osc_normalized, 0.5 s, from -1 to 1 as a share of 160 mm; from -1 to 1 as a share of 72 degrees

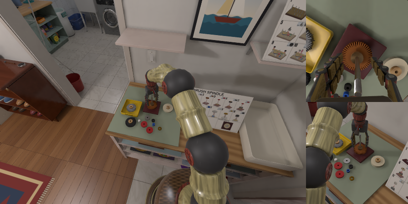R 696 230 929, 0 0 -100, 40 -92 0, 67. Camera 56 198 1769, 60 2 -80, 4 -100 0

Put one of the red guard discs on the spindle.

[-0.013, -0.001, 0.607, 0.000, 0.000, 0.000, -0.01]
